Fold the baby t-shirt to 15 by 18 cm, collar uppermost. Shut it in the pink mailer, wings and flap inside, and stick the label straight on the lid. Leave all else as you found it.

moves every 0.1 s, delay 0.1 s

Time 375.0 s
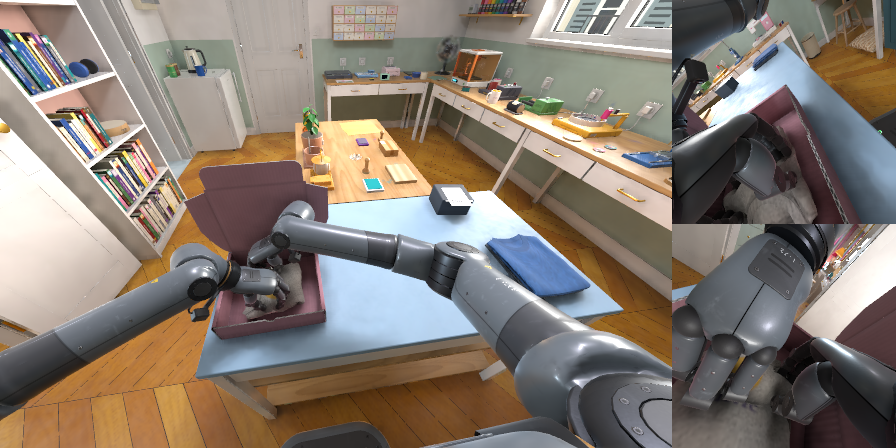C543 R457642347500600500400500494026t517529623i526573625m506569624r486566621e560589312 L462641322500600500405500469024t517471623i525433625m506428625r486435621e384585246 E491543

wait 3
Rt500498501i500501500m500501501r500501500 Lt500501501i500499501m500499500r500499500
R501500500t499487503i501509502m500511502r499512502 L501500501t500512503i501489503m500490501r499489502
Rt499471502i502520502m500523502r498522502 Lt500529502i502477502m500477501r498478503
R501500500t500466499i502523500m500527500r498528501 L501500500t500534499i503469499m500476501r498473501
Rt501470496i502517498m500526498r498521500 Lt500526497i502476497m500476498r497471497
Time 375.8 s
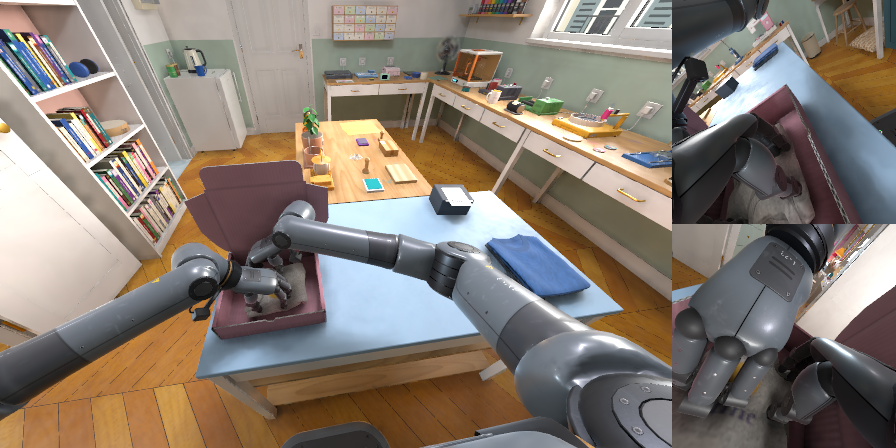C543 R457642347500600500400500494058t516512626i527588627m506584626r484582623e561589312 L462642322500600500405500469058t517490626i527417627m506413626r485420624e385585246 E491543

Rt501478495i501511498m500517498r498516498 Lm500482497r498476496
Rt501486495m500507499r499509498 Lm500487497r498481495
Rt501491497m500501500 Li500498500r499488497
Rt500498499 Lm500502500
Rt500506502m500499500 Lm500506501r500505502
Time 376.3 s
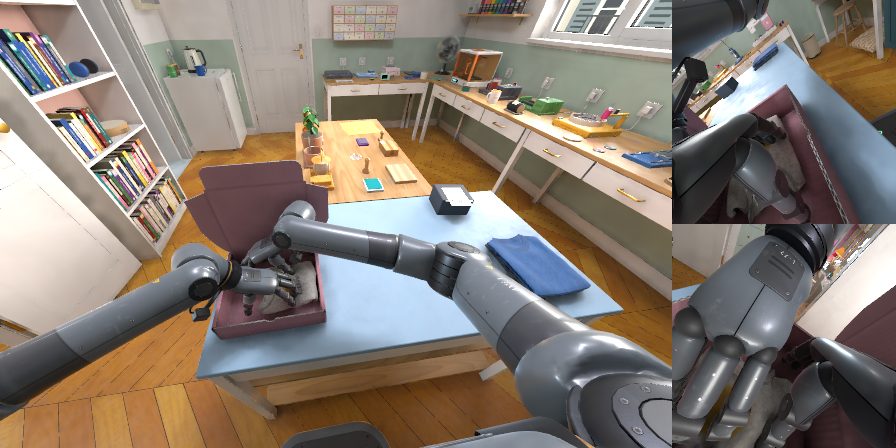C543 R457642347500600500400500494096t517482620i529603625m506604624r482603621e561589312 L462642322500600500405500469096t517509623i529397624m506390623r482388618e385585246 E491543

Rt500508503 Lr501509503
Lm500504501r501509502
hold
Rt500502501
hold
Rt499502500
hold
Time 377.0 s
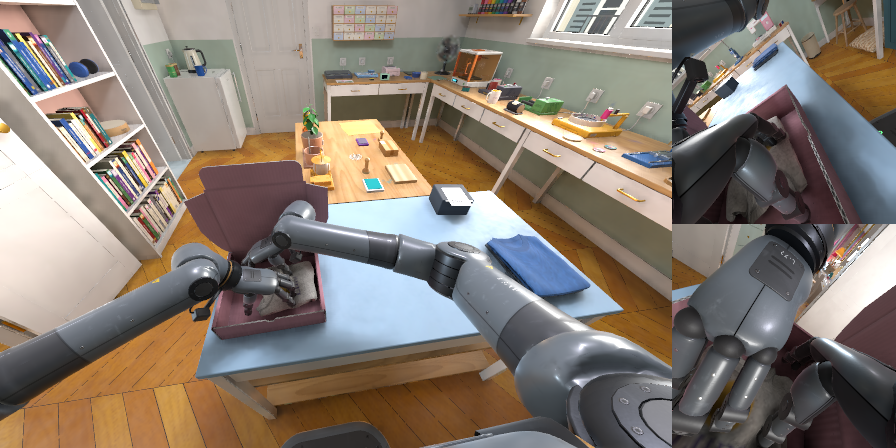C543 R457642347500600500400500494096t517490623i529603625m506603624r482603621e561589312 L462642322500600500405500469095t517509623i529397625m506397624r482397621e385585246 E491543

hold
Lm500501501
hold
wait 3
R500493500t500509501i500495500m500494500r500494500 L500493500t500492500i500505500m500504499r501507500
R500484500t500514501i499489500m500488500r501489500 L500485500t500487500i499511500m500510499r501512500
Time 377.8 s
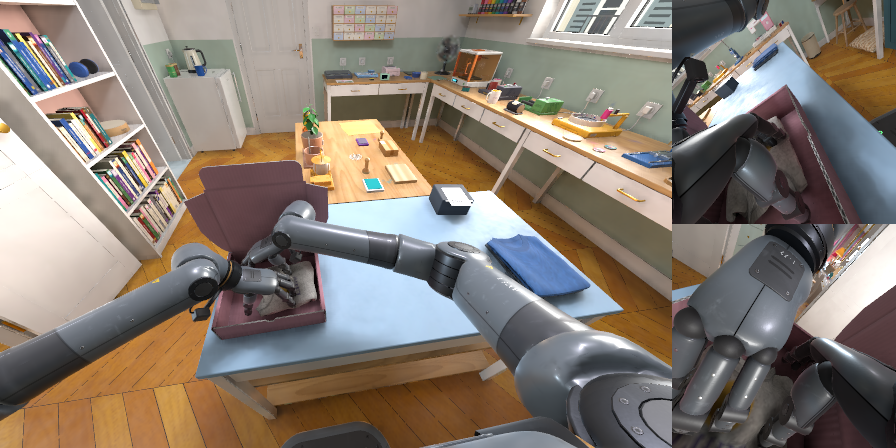C543 R457642347500600500400500494095t516491623i529603625m506603624r482603621e561589312 L462642322500600500405500469095t517509623i529397625m506397625r482397621e385585246 E491543

R500477500t500514501i499489500m500488501r501488500 L500478500t500487500i499511500m500511500r501513500
R501474500t500504500i499490499m500489500r501489500 L500474499t500495500i499510499m500512500r501506500e496485504
R501471500t500504500i500496500m500495500r500495500 L497472498500501501500t500496500i500504500m500505500r500505500
R500470499i500496500m500496500r500496500 L493470497t500497500i500504500m500505500
R500470499t501507500i500499500m500501500r500496500 L485470493t500492500m500499500
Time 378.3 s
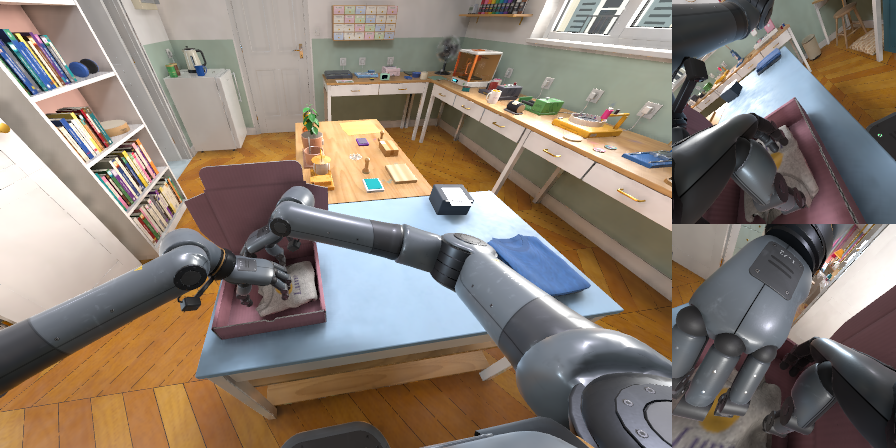C543 R457630347500600500400500494067t516505624i527588625m506588625r484588621e562585314 L461630321500600500405500469067t517496623i527412625m506412624r484411621e382579247 E491543

R500472498t500501500i500498500m500499500r500499500 L478472490t500499500m500502500
R500476498t500505500i500497500m500498500 L476476489
R500481497t500498500i500499500m500498500 L479481491t500502500
R501489499m500499500 L487490495
Ri500501500 L496497499
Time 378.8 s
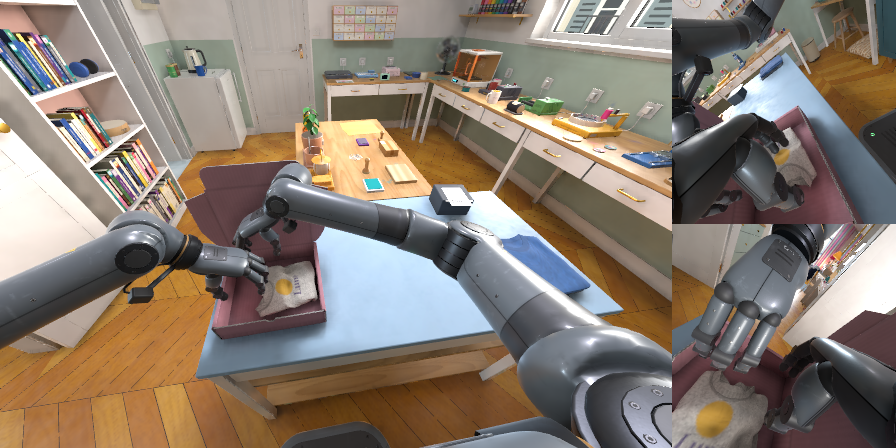C543 R457616346500600500400500494059t517510624i527585625m506586625r484586621e563580316 L451616317500600500405500469062t517492623i527414625m506413624r484413621e378566238 E491543

L500500500
hold
Rt500497500i500503500m500503500r500503500 L502500500t500503500i500497500m500497500r500498500
R504503501500500499500t500491500i501509500m500509500r499508500 L509503503500500499500t500509500i501492500m500492500r499492500
R508506502500500497500t500486500i501513500m500514500r499512500 L518507507500500497500t500514500i501487500m500487500r499487500
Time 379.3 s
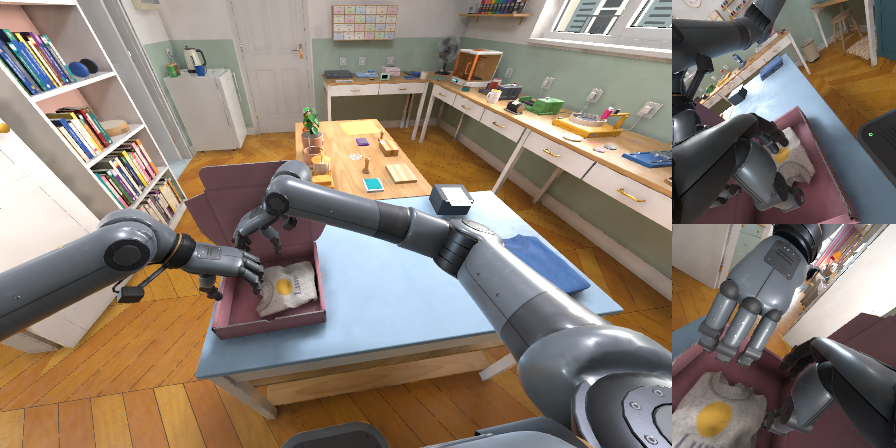C543 R458615346500600500400500494063t517507624i527586625m506587625r484587621e563579316 L450615317500600500405500469063t517493624i527413625m506413624r484413621e378565237 E491543

R511510504500500496500t500487500m500512500r499511500 L525510510501500496500t500513500i501490500m500488500r499488500
R512512505501500496500i501507500r499508500 L527512510502500496500i501493500m500492500
R512514504501500496500m500503500 L526514509502500496500
R511516503500500496500 L524516508502500496500
R508519503500500495500 L518518506502499496500
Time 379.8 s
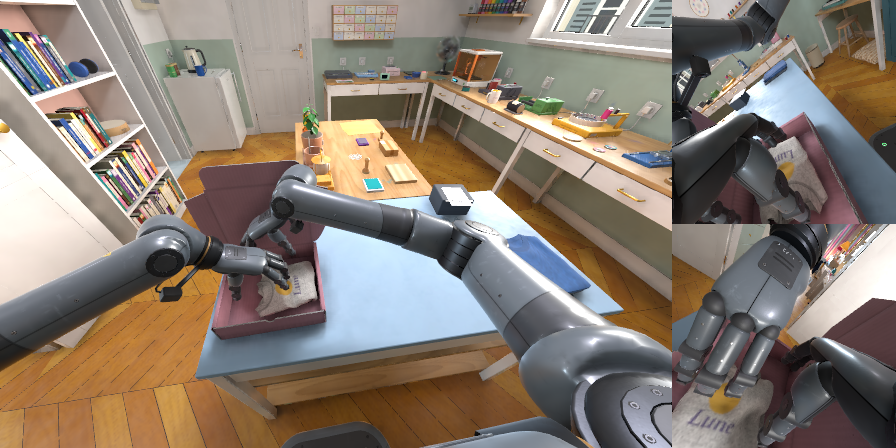C543 R463620348507600501400507494093t517492623i529601625m506601625r483601621e565580316 L463621321506600501405506470093t516508623i529399625m506399625r483399621e381576245 E491543

R506521502500499496500 L511520504501499496500
R504522501500499498500e500504499 L506523502
R503524501 L504524501
R502522501 L503522501
R501519500 L501520500
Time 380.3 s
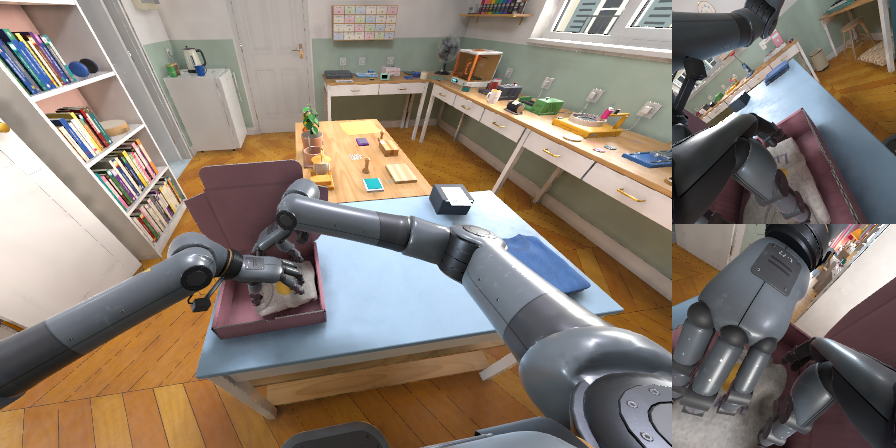C543 R467631349512599500401512493093t517492623i529601625m506602625r482602621e565582315 L469631323511599503406511469094t516508623i529399625m506398625r483399621e385584248 E491543

R501516500 L500517500
R500513500 L500514500
R501510500 L500510500
R501508500 L501508500
hold
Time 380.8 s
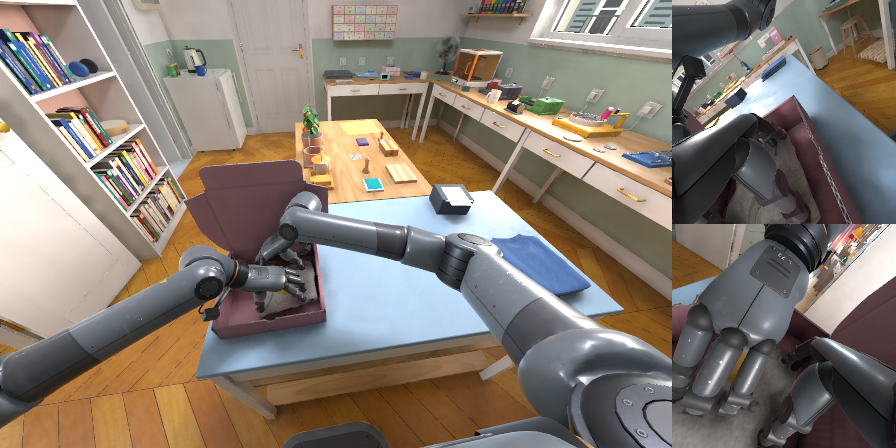C543 R467640349512599500401512493093t517492623i529601625m506602625r482602621e564586314 L469641324511599503406511469094t516508623i529399625m506398625r483399621e386588247 E491543

L500501500
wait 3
Rm500501499
R500501500 Lt501500500
R499501500 L499501500
R498501500 L498501500
L498501499
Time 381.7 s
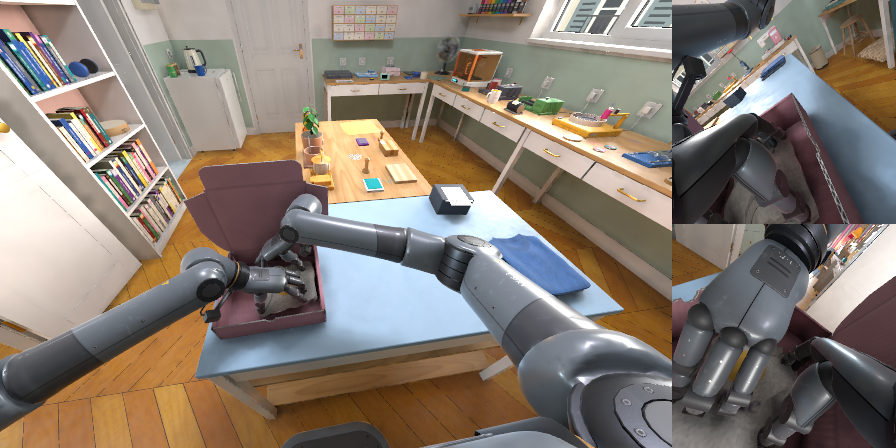C543 R467641349512599501401512493094t517492623i529601625m506602624r482602621e564586313 L469642324511599503406511469093t517508623i529399625m506398625r483399621e386588247 E491543

R497500499 L497501499
R496500499m500500501 L496501499
R495501499 L496501499
R495501499 L495501499
R494500499 L495501499t500501500
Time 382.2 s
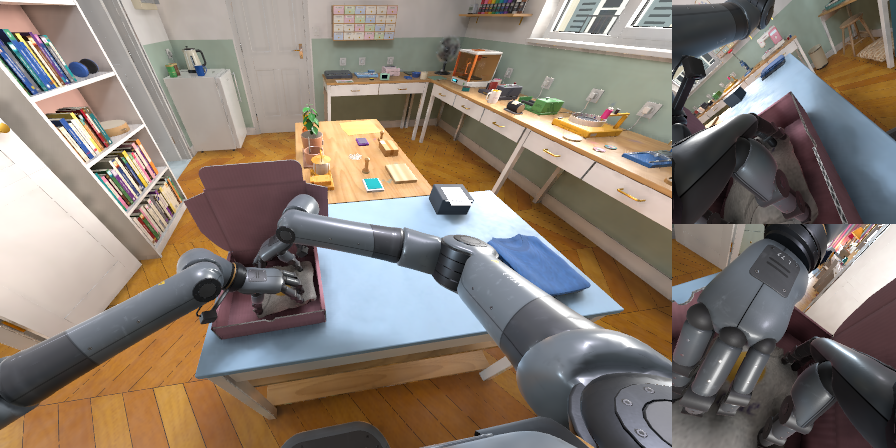C543 R465642349512599501401512493093t517492623i529601625m506602625r482602621e563586314 L468642323511599503406511469093t517508623i529399625m506398625r482398621e386588246 E491543

R494500499 L494500499
R493500499 L493500499t499501499
R492500499 L493501499
R492500499 L493501499
R493500499 L492500499
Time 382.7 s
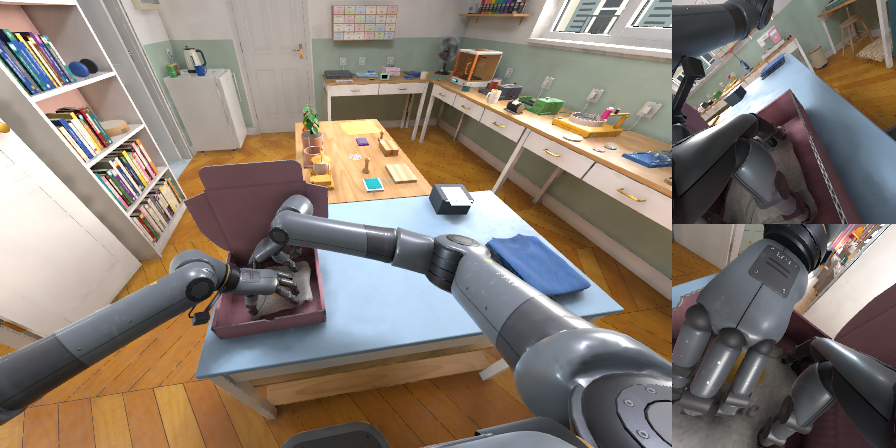C543 R462642348512599501401512493093t517492623i529601625m506602625r482602621e560586314 L464642323511599503406511469093t517507623i529399625m506398625r482398621e384586244 E491543

R493500498m500501500 L492500499
R493500498 L494500499
R494500499 L495500499
R494500499 L495500499t500500501
R496500499 L496500499
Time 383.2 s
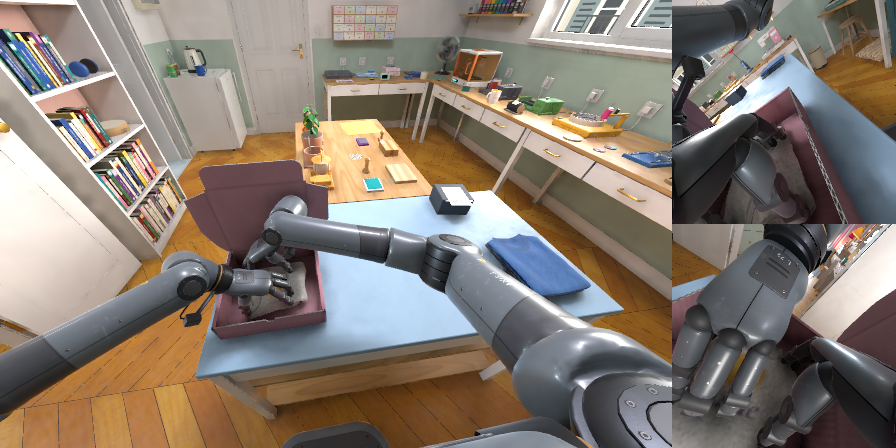C543 R458641347512599500401512493093t517492623i529601625m506602625r482602621e556586314 L461642322511599503406511469094t517508623i529399625m506398625r482398621e383584242 E491543

L498500500
Rm500501499 L499500500
hold
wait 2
R500493500t500506501i500497500m500496501r500497500 L500493500t500496500i500503500m500503500r500504500
R500486500t500508501i499492500m500494501r501492500 L500484500t500490500i499508500m500509500r501510500e496490500
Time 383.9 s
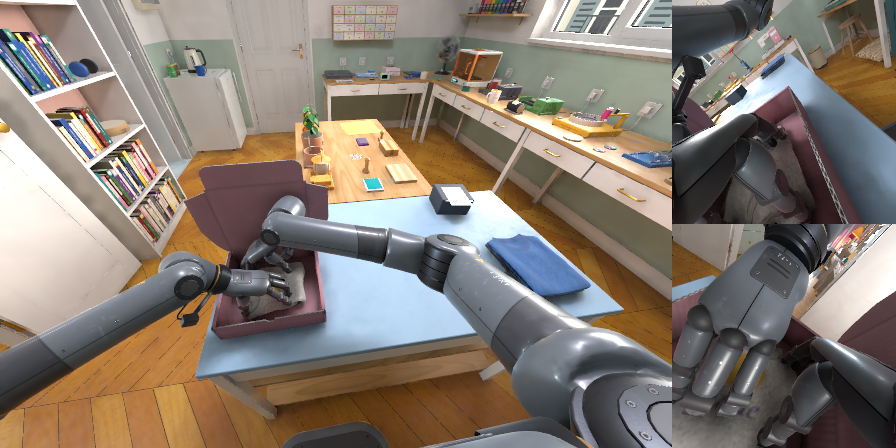C543 R457641347512599501401512493094t517492623i529601625m506602624r482602621e556586314 L460642322511599503406511469094t517508623i529399625m506398625r482398621e383584242 E491543

R500478500i499491500r501490500 L500476500t500487500i499511500m500512500r501513500e495486501
R500473499t500505500i500497500m500495500r500496500 L499472499t500489500i499510499m500512500r501513500
R502468498500501501500t500503500i500498500m500496500r500497500 L495468498t500488500i499510500m500512500r501511500
R505463497500502503500m500496500 L488464497t500494500i499509500m500505500r500505500
R509460495500503505500t500504500m500499500r500496500e519488504 L479463494t500495500i500505500m500505500r500504500
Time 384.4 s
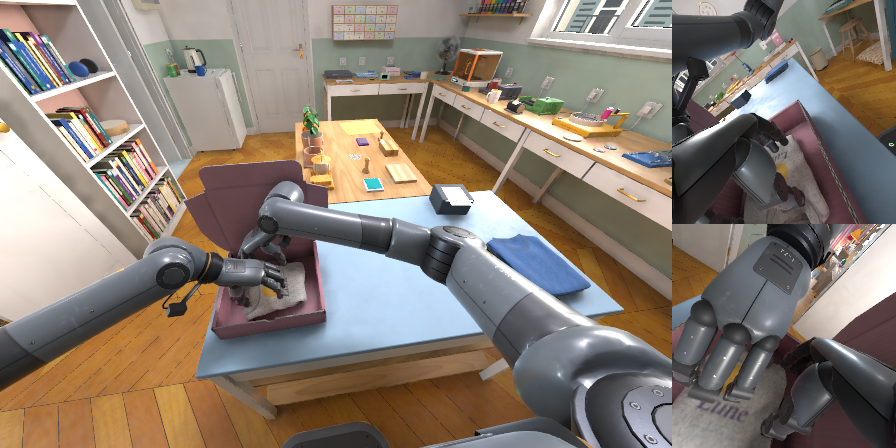C543 R458629347511599501401511494077t517501624i528593625m506595625r483593621e557582315 L458629321511599503406511469063t517493624i527413625m506413625r484415621e381577241 E491543

R512460494499503505500t500512500i500494500m500498499r500499500 L470465491500501500500t501500500i500499500m500501500
R513465493499503504500t500501500i500501500m500499500 L465470491t501490499i500503499m500504499
R512471493500503504500t500507500i500496500m500496500 L464477492t500499500i500502500m500502500
R511477493500503503500t500494499i500502499m500499500 L466483494t500494500i500505500m500503500e498472483
R509483494499503502500t500495500 L471488496t499503500i500500501m500500501
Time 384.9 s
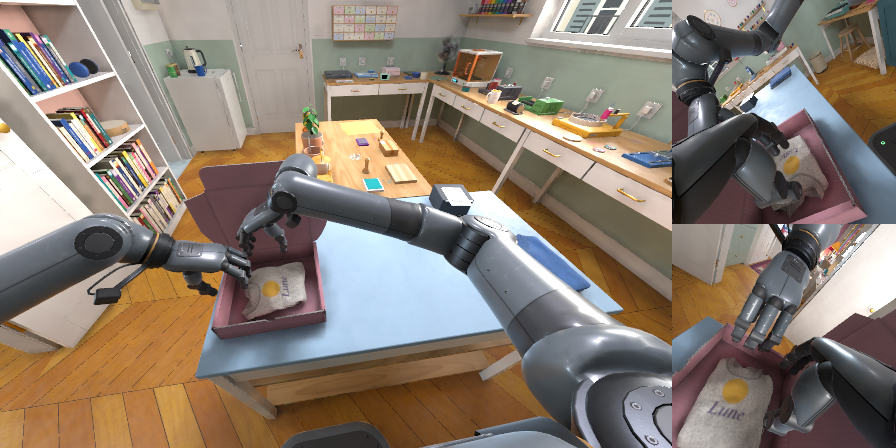C543 R463610344502600500400502499067t517507624i528590625m506591625r483591621e568577317 L443612318511599504406512469049t518484623i527419624m506419624r484419621e377561231 E491543

R505491497m500501500 L483493498i500499500
R501497499t500497500i500501500 L494498499m500499500
R500500500500500500500
hold
R500500500 L500500500t500498500i500503500m500503500r500503500
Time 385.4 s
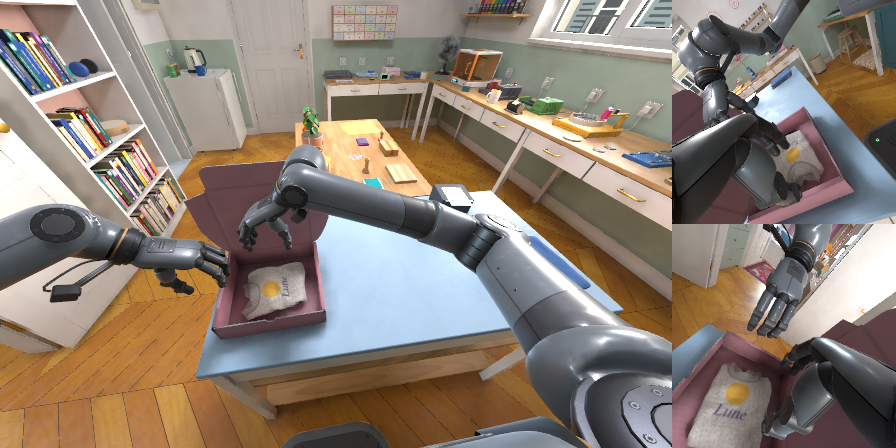C543 R465605342501600500400501502073t517502624i528591624m506591625r483591621e571576316 L435608316511599503406512469052t517487623i527419625m506419625r484419621e377554227 E491543

R500497499499502501500 L496499501499498498500t500494500m500502500
R501494499498505502500 L492498503497495496500t500498500i500502500m500502500r500502500
R502493499498507503500 L491497503496494495500t500494500i500503500m500502500
R502492499498508503500 L490496504496493494500t500501500i500501500m500501500
R502491498497508502500 L489496504495493494500i500499500
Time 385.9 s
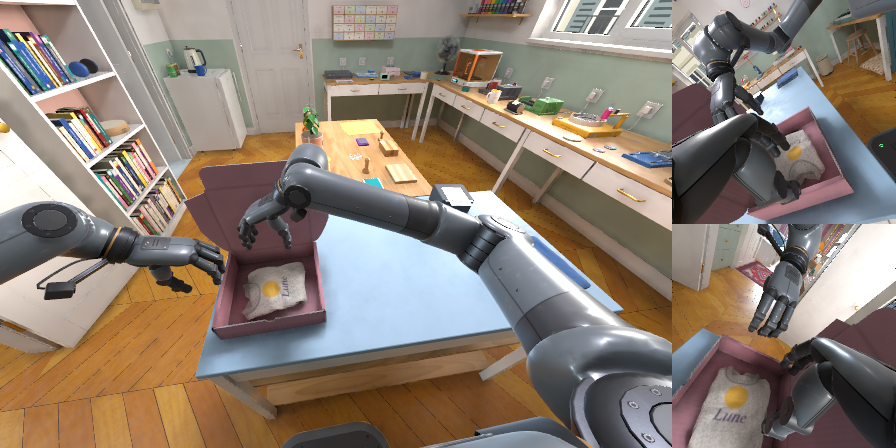C543 R466603342498600498400498509073t517502624i528591624m506591625r483591621e573577316 L432608317516599501408515463045t517483623i526422625m506421625r485421621e377555227 E491543

R501490498497508502500 L488495505495492494500t500503500i500499500
R500489499497509503500 L487495505495491493500
R501488498496510503500 L486495505495491492500
R502488498496510503500 L487495506494491492500
R501487499496511504500 L486495507494490492500
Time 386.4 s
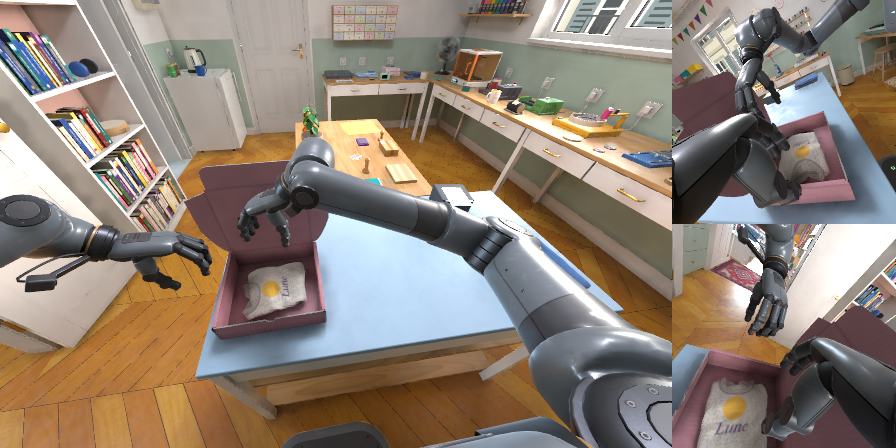C543 R466597341492599493404494526073t517502624i528591624m506591625r483591621e575577315 L426605320529596495418523448047t517485623i526422625m506422625r485421621e377555225 E491543

R501486500496512504500 L486495508493489492500
R501485499496512504500 L486494508493489491500e500499501
R501484499496512504500 L487494508493489491500
R501484499496512504500 L486494509493488491500
R501483500495513504500e501500499 L486494510493488490500e500511500
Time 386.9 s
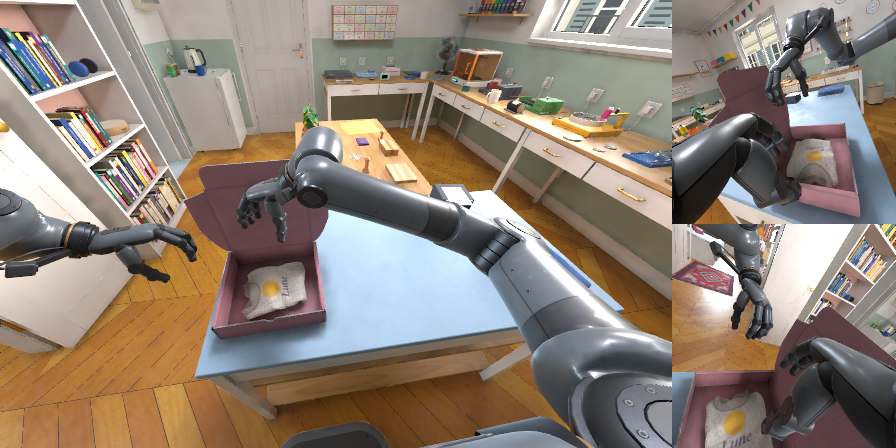C543 R466589340482598488412490547073t517502624i528591624m506591625r483591621e578577314 L419601324546588491434527430047t517485623i526422625m506422625r485421621e377556225 E491543

R500482499495513504500e502496500 L487495510493488490500e500517500
R500482499495514504500 L488495511492488490500e501518501
R500482500495514505500 L488495512492487490500e501515500
R499480500495515505500 L490494512493487490500e501510500
R499479500495516505500 L491495513493488490500
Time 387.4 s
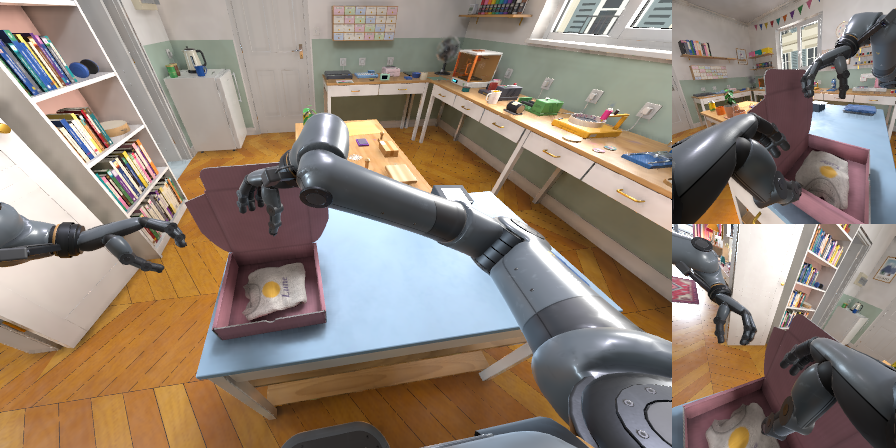C543 R466580340471594485428488569073t517502624i528591624m506591625r483591621e578577314 L412599330564577492458526413047t517485623i526422625m506422625r485421621e377564226 E491543

R498476500495516505500 L491494513493488490500e500505502
R497477500494516505500 L491495513492488490500e501510501
R495476501494516505500 L492495514492488490500
R495476501494516505500 L492495514493488491500
R495478502495515505500 L493496513493488491500
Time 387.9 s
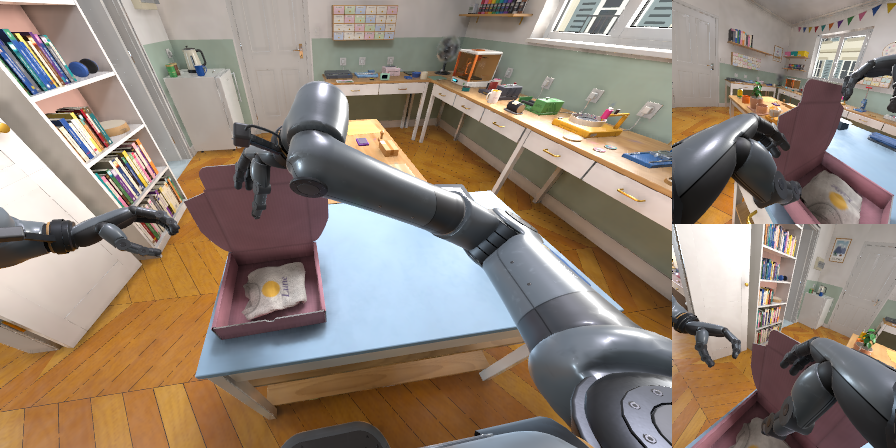C543 R464567340458590487454491588073t517502624i528591624m506591625r483591621e574574316 L408595337578562499484518403047t517485623i526422625m506422625r485421621e378568227 E491543

R495479503495515505500 L494495513493489491500
R496482504495515505500 L494496513494489491500
R496485504495514505500 L494496512494489492500e500501500
R496488504496512504500 L495496510494490492500e500503500
R496491505497510503500 L496495510494491492500e500501501
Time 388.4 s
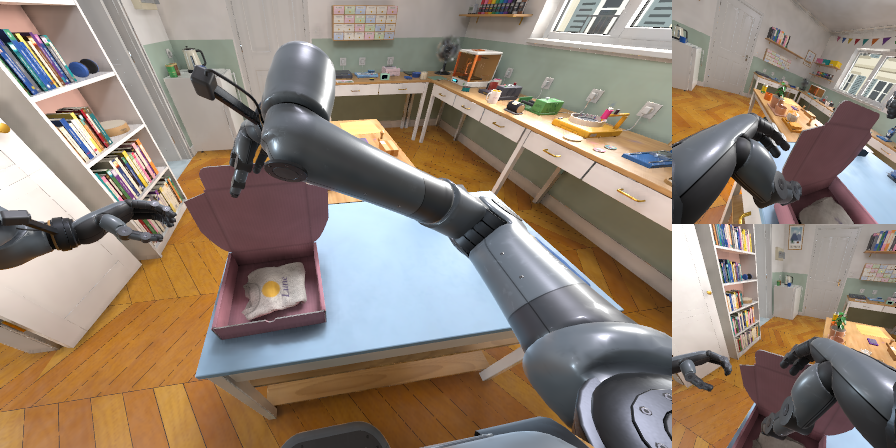C543 R461556342446584492481497598073t517502624i528591624m506591625r483591621e567569319 L404593345587549510507507400047t517485623i526422625m506422625r485421621e378568228 E491543

R497493508498506502500 L497495510496493495500e500500503
R498493511 L499496510498496498500e500499506
R498495513 L502496510
R497496515 L503496510
R497497515 L503497509
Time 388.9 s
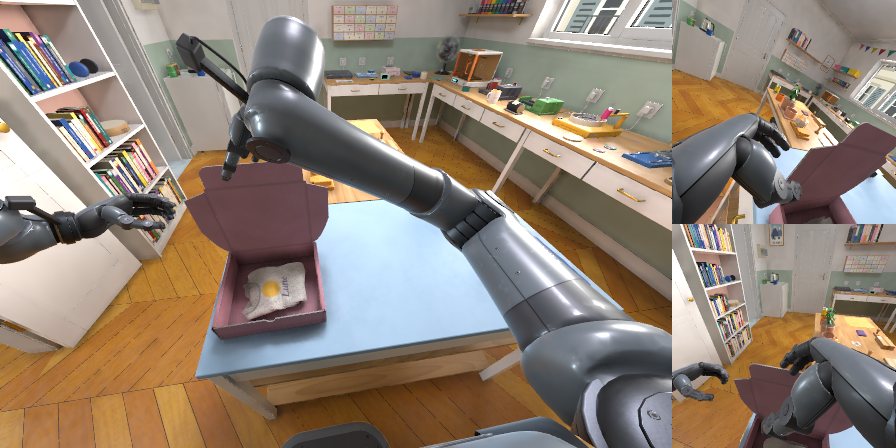C543 R459552347443582494491500600073t517502624i528591624m506591625r483591621e563566320 L403590350589542516518499402047t517485623i526422625m506422625r485421621e378568230 E491543

R498497514 L504496508
R499497513 L504497507
R499498512 L503497507
R500500508 L502498504
hold
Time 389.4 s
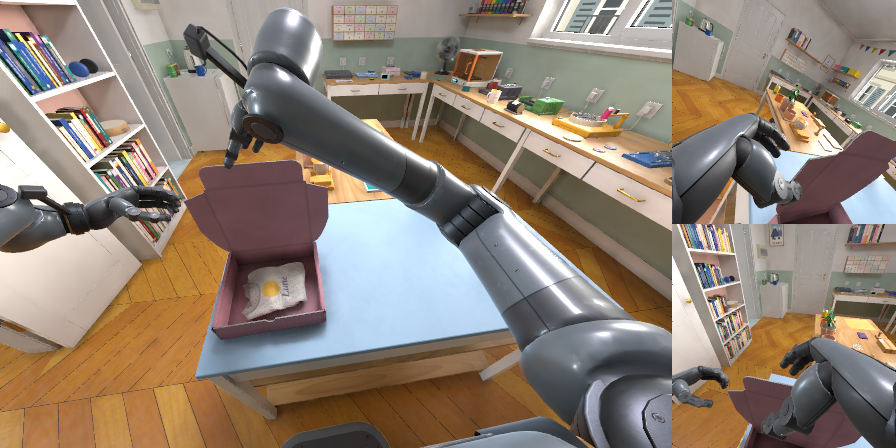C543 R458550354443582494490500600073t517502624i528591624m506591625r483591621e561564320 L405588354589542516518499402047t517485623i526422625m506422625r485421621e378569234 E491543

R500500500
R499499499
hold
L499500500
R500502501 L502501500t500494500i499506500m500505500r500505500
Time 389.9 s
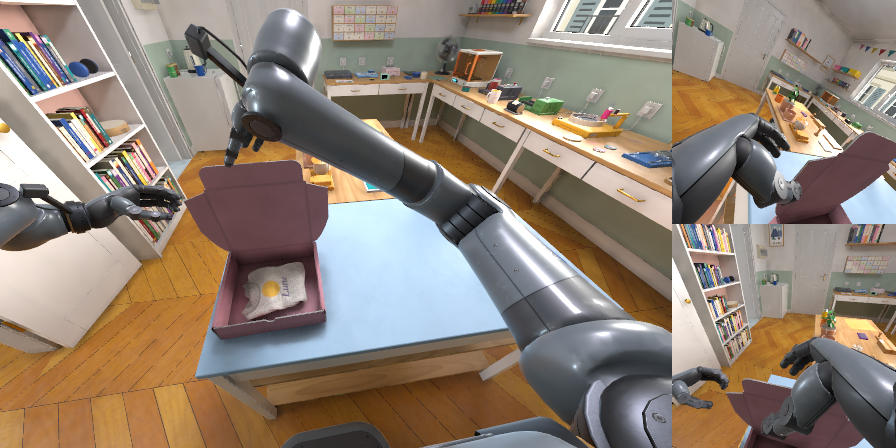C543 R458550356443582494491500600073t517502624i528591624m506591625r483591621e561564320 L405588355589542516518500402047t517485623i526422625m506422625r485421621e378569234 E491543

R501504502 L508503500t500490500i499510500r501511500
R501507503 L512505500t500495500i500505500m500505500r501507500
R500509504 L514505500t500496500i500505500m500505500r500505500
R500510503 L516506500t500497500m500505500r500502500
R500511501 L516507500m500504500
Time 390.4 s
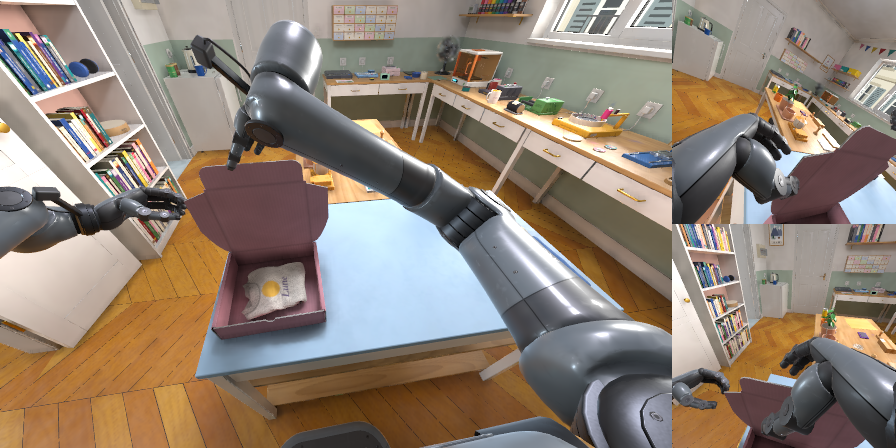C543 R458553357443582494490500600073t517502624i528591624m506591625r483591621e562566320 L410590355589542516518500402033t517478623i526429625m506428625r485430621e378569234 E491543

R500512500e505504499 L515507501t501495499i500504499m500502499
R500512499 L515506502t500499500i500501500m500501500
R500511499 L513505502
R500509499 L510505501
R500506499 L506503501i500499500
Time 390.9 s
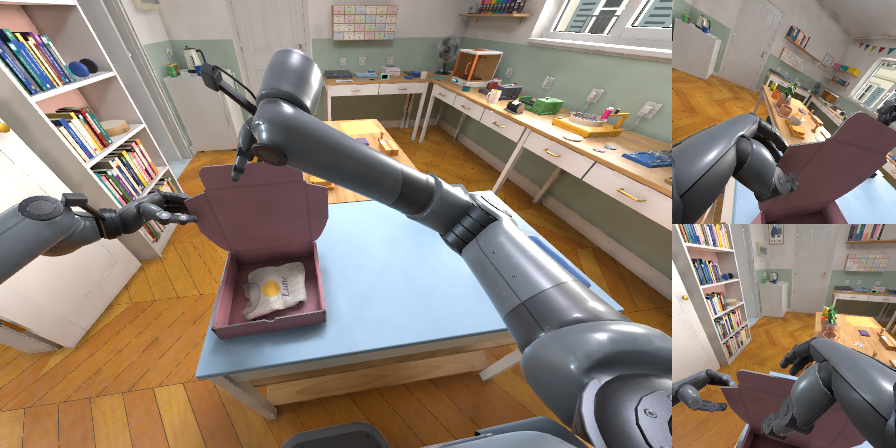C543 R458560357443582494491500600073t517502624i528591624m506591625r483591621e564569319 L418593356589542516518500402026t517474623i525433625m506432625r485431621e378570234 E491543

R500503499
L501500500
hold
hold
Lt500495500i500505500m500505500r500505500
hold
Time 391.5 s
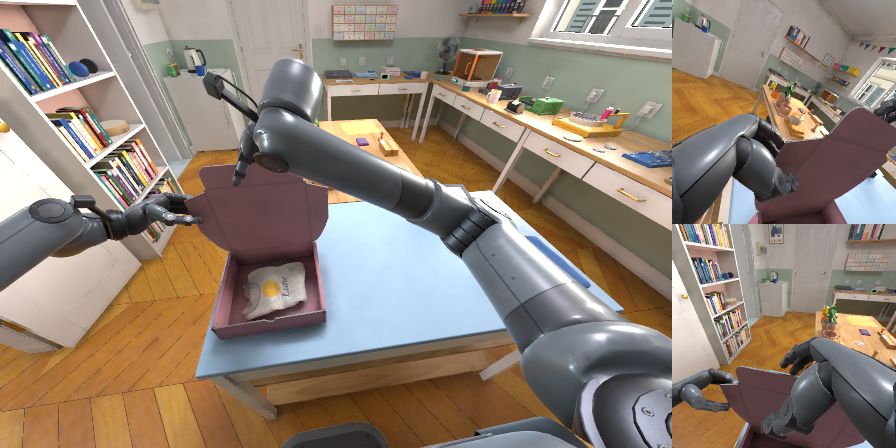C543 R458561357443582494491500600073t517502624i528591624m506591625r483591621e564570319 L419594356589542516518500402026t517475624i525432625m506432625r485431621e378570235 E491543

Li499505500m500505500r500505500
Lt500496500i499505500m500505500r500505500
Lt500496500i499505500m500505500r500505500
Lt500496500i499506500m500505500r500505500
Lt500496500i499506500m500505500r500505500
